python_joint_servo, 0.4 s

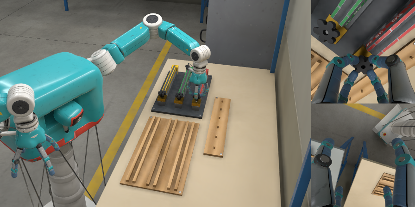R joints 115 81 -76 109 123 -104 -34, 375 -294 1145, 0 -1 -100, 0 100 -1, 126, tips 0 -73 123, 72 0 123, 0 72 123, -72 0 123. L joints 114 105 -121 99 -73 78 124, 376 559 953, 0 0 -100, -43 90 0, 33, tips 0 23 122, 19 0 123, 0 -23 122, -19 0 123. Torso joints 386. Base. Camera 1140 -657 1871, -53 63 -56, 77 64 0
right.servo_j([1.999, 1.417, -1.324, 1.897, 2.142, -1.822, -0.590])
right.gripper.move(0.126)
right.move_thumb(0.000, -0.073, 0.123)
right.move_index(0.072, 0.000, 0.123)
right.move_middle(0.000, 0.072, 0.123)
right.move_ring(-0.072, 0.000, 0.123)
left.servo_j([1.991, 1.836, -2.111, 1.722, -1.280, 1.360, 2.158])
left.gripper.move(0.033)
left.move_thumb(0.000, 0.023, 0.122)
left.move_index(0.019, 0.000, 0.123)
left.move_middle(0.000, -0.023, 0.122)
left.move_ring(-0.019, 0.000, 0.123)
torso.move(0.386)
base.move(0.000, 0.000, 0.000)

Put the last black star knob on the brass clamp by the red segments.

right.servo_j([1.999, 1.415, -1.324, 1.895, 2.141, -1.822, -0.590])
left.servo_j([1.982, 1.834, -2.113, 1.723, -1.281, 1.347, 2.158])
left.gripper.move(0.018)
left.move_thumb(0.000, -0.001, 0.108)
left.move_index(-0.014, 0.000, 0.099)
left.move_middle(-0.001, 0.010, 0.100)
left.move_ring(0.010, 0.000, 0.103)
